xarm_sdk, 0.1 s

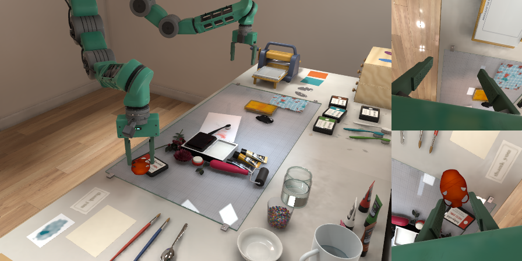R 487 -523 84, 8 -10 -99, -78 -62 0, 52. L 386 379 133, 1 -1 -100, 100 -7 1, 104. Base. Camera 1013 -1097 624, -45 75 -49, 85 53 2
right.set_servo_cartesian([487.4, -522.5, 84.2, -179.9, -7.2, -51.4])
right.set_gripper_position(425)
left.set_servo_cartesian([385.9, 379.0, 133.1, 179.4, 0.6, 85.7])
left.set_gripper_position(850)
base.move(0.0, 0.0, 0.0)

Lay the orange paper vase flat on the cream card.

right.set_servo_cartesian([487.5, -522.3, 84.2, -179.9, -7.2, -51.4])
right.set_gripper_position(422)
left.set_servo_cartesian([385.9, 379.3, 133.1, 179.4, 0.5, 85.7])
base.move(0.0, -9.1, 0.0)
